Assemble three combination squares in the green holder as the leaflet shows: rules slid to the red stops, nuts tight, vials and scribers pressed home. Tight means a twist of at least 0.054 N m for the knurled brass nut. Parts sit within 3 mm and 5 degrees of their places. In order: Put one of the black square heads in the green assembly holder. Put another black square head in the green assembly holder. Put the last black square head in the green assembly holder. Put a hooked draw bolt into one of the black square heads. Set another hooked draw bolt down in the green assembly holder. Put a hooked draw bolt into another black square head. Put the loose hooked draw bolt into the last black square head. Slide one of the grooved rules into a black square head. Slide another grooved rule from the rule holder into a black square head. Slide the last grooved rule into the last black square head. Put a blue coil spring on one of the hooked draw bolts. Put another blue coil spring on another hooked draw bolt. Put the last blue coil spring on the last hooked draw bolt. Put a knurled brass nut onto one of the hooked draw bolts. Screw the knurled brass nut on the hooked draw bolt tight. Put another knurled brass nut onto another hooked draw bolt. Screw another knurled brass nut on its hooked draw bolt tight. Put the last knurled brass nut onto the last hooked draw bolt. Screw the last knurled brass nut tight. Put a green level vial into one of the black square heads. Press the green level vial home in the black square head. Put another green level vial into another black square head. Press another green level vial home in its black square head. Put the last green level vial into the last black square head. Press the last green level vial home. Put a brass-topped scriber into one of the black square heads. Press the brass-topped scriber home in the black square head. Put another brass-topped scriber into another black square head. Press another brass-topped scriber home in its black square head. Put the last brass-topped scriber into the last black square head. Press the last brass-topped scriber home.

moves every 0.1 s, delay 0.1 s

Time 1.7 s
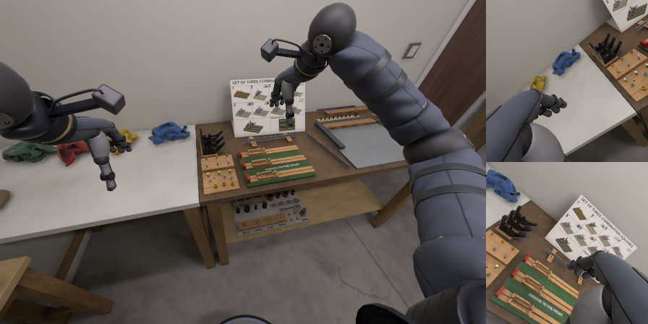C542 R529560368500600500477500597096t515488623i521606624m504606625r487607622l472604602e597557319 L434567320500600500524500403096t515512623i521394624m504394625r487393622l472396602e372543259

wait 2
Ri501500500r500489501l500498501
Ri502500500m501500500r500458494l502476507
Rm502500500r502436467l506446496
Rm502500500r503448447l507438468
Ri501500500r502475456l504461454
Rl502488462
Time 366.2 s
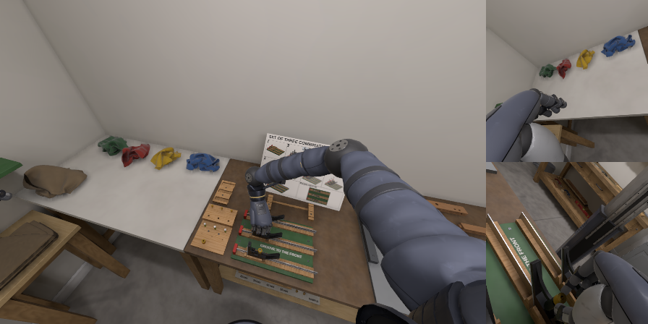C542 R522668334502600494519493402004t515532624i516560626m507543574r490541566l478539559e562571329 L392569287500600500524500403096t515512623i521394624m504394625r487393622l472396602e366555197

Rt501508498i501492497m500500497r500500497l501500497
hold
R500500499500503500500t501510497i501493498m500500497r500500497
R500500499500522500500m500500497r500500497l501501498
R501500500500543500500i501492498m500500497l501501498
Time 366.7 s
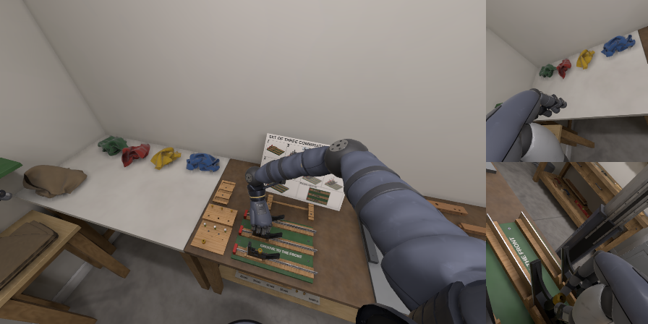C542 R522668334502600494517494402003t515533624i516558625m507544571r490541563l479539557e563571329 L392569287500600500524500403096t515512623i521394624m504394625r487393622l472396602e366555197

R502500500500552500500i501491497m500500497r500500497l501501498
R502500500500554501500t502511497i502490497m500500497l500500498
R501500499500555501500t503512496i502489496m500500497r500501497l500500498
R501500499500555500500t503514496i502488496m500500497l500500498
R500500499500554500500m500500497r500501497l500501498
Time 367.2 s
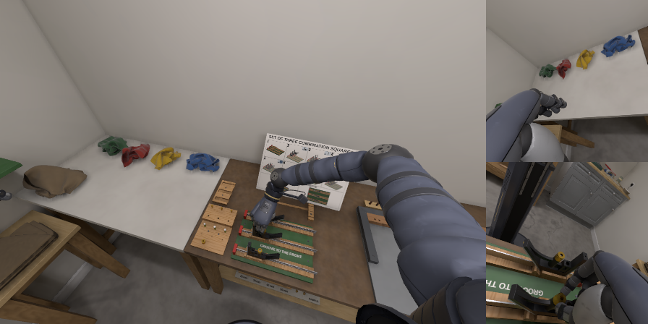C542 R521668334496600495433494426002t514534624i516558625m507544567r490541559l479540553e586571323 L392569287500600500523500403096t515512623i521394624m504394625r487393622l472396602e366555197

R500500499501554501500i502487495e532486484
R500500499501553501500t504513496m500501498r500501498l500501499
R499499498500552501500
R497499499500553501500e489479509
R498499501501554501500e496499503
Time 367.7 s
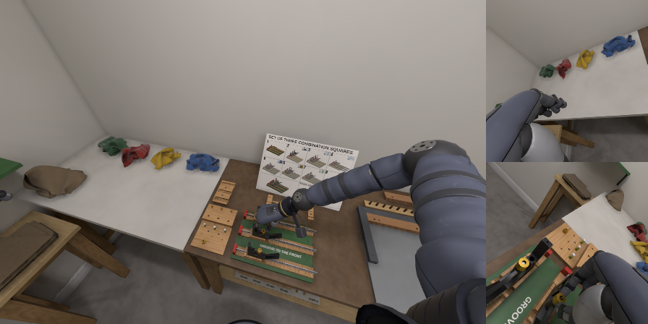C542 R521668334494600501401494516002t514534624i516557625m507545563r490542556l478542551e598562318 L392569287500600500524500403096t515512623i521394624m504394625r487393622l472396602e366555197

R500500500501554499500i501491497r500501500e506524494
R500500499500554499500e505542490
R501501498500554499500
R500501499500554499500t505517495
R498500500501554500500e465536508
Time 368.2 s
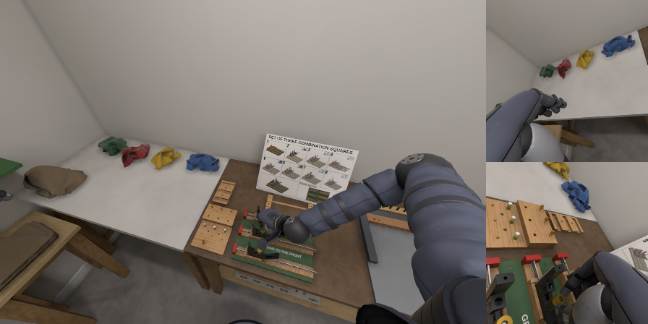C542 R522668335497600506461493592003t514533624i516556625m507545563r490543556l478542551e597574317 L392569287500600500524500403096t515512623i521394624m504394625r487393622l472396602e366555198

R497500500501555500500
R497500500500555499500e460534504
R497500499500554499500t506514496i502489496
R497500500501554500500e464529497
R498500500501552500500
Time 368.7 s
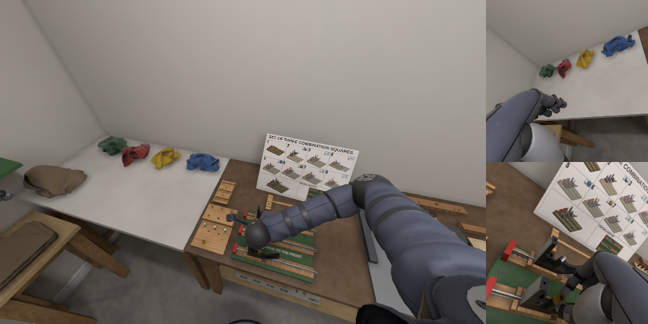C542 R522668334504600506557493582002t514534624i516558625m507545563r490543556l478542551e580592319 L392569287500600500524500403096t515512623i521394624m504394625r487393622l472396602e366555198

R498500501500534500500
hold
R498500500500502500500t502512496i502486495
hold
R498500500500500500500
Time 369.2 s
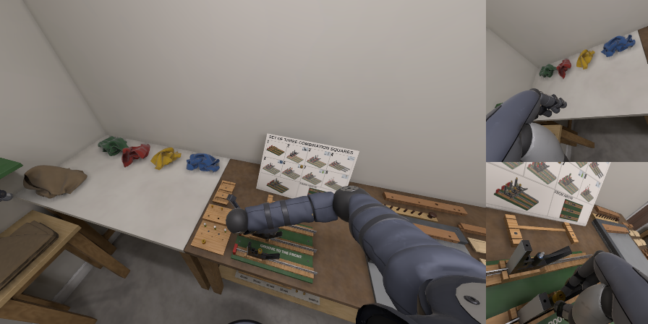C542 R522668334507600503590492544001t516535624i516559625m507545563r490543556l478542551e572600317 L392569287500600500523500403096t515512623i521394624m504394625r487393622l472396602e366555197

Rt501508497i501490497
Rt500502499i500497499
Rt500499500i500501500
Rt501498500i500502500
Rt501497500i500503499
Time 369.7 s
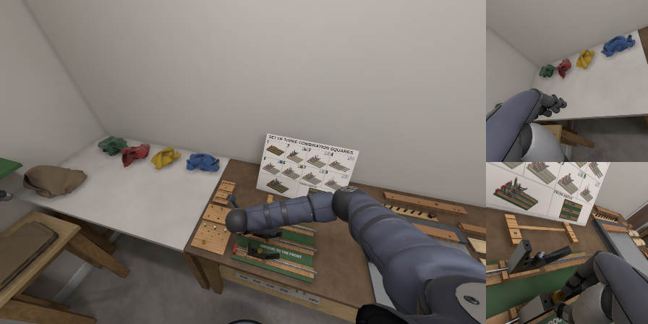C542 R522668334507600503590492544003t516534624i515560626m507545563r490543556l478542551e571600317 L392569287500600500524500403096t515512623i521394624m504394625r487393622l472396602e366555197

Rt501496500i500503499
Rt500497500
hold
R501500500500495500500m500500502r500499502l500499502
R501499501500476500500t499499500i500501500m500499507r500500504l500499503e512486506
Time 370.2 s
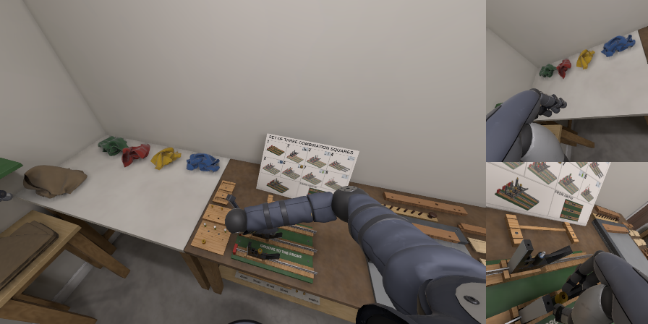C542 R522668334507600503590492544009t516530624i515564625m507545563r490543556l478542551e571600317 L392569287500600500524500403096t515512623i521394624m504394625r487393622l472396602e366555197

R501498501500456500500m499500505r500499504l501497504
R501497500500448500500m499500503r500497504l501499505e530471506
R501498499499447500500m500498504r500497504l500500503
R500498499499446500500m500498504r500499505l500500503e537467499
R500498499500446500500m500499504
